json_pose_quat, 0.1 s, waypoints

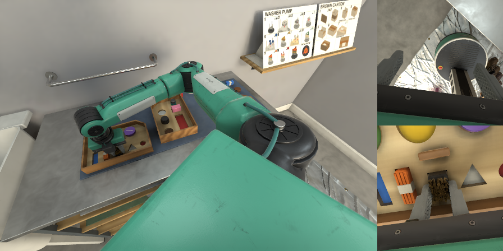R 511 -101 46, 9 -5 -99, -47 -88 0, 27. L 447 306 345, 0 0 -100, 0 -100 0, 110. Base. Head -50 50. Camera 91 -68 566, 42 -48 -77, -76 -64 -1
{"right": {"position": [0.511, -0.101, 0.046], "rotation": [0.012, 0.970, -0.240, 0.049], "gripper": 0.027}, "left": {"position": [0.447, 0.306, 0.345], "rotation": [0.001, -1.000, 0.000, -0.001], "gripper": 0.110}, "base": [0.000, 0.000, 0.000], "head": [-0.870, 0.875]}

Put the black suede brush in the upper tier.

{"right": {"position": [0.511, -0.102, 0.045], "gripper": 0.041}, "left": {"rotation": [0.000, -1.000, 0.000, -0.001]}, "head": [-0.861, 0.874]}
